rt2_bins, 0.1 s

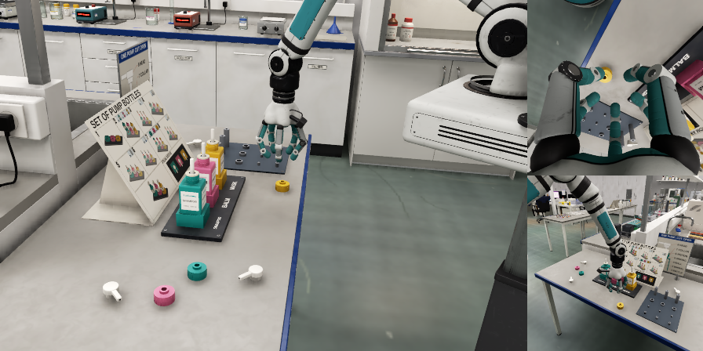R 582 20 126, 0 0 -100, 97 23 0, 56, tips 0 -38 146, 33 -11 146, 21 28 147, -20 28 146, -33 -11 146. Base. Camera -166 1035 633, 56 -71 -42, -77 -63 4

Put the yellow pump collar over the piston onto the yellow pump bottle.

0 129 126 124 128 128 140 183 128 120 131 144 123 134 138 142 134 118 141 134 113 123 135 128 128 128
